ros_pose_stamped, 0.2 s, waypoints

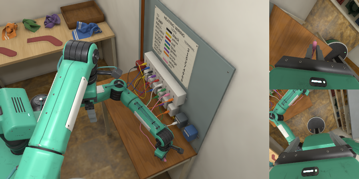R 348 4 1533, 0 0 -100, 0 -100 0, 110. L 655 52 926, 5 -6 -100, -73 -68 0, 14. Base. Camera 417 -467 2110, 10 66 -74, 99 -16 -1
right_pose: {position: {x: 0.3479, y: 0.0045, z: 1.5332}, orientation: {x: 1.000, y: 0.000, z: -0.001, w: 0.000}}
right_gripper: {position: 0.1100}
left_pose: {position: {x: 0.6553, y: 0.0515, z: 0.9255}, orientation: {x: 0.916, y: -0.400, z: 0.033, w: 0.016}}
left_gripper: {position: 0.0136}
base: {forward: 0.0000, left: 0.0000, turn_left: 0.000}

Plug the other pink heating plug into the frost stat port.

left_pose: {position: {x: 0.6550, y: 0.0616, z: 0.9327}, orientation: {x: 0.939, y: -0.335, z: 0.076, w: 0.030}}
left_gripper: {position: 0.0005}
base: {forward: 0.0001, left: 0.0000, turn_left: 0.000}
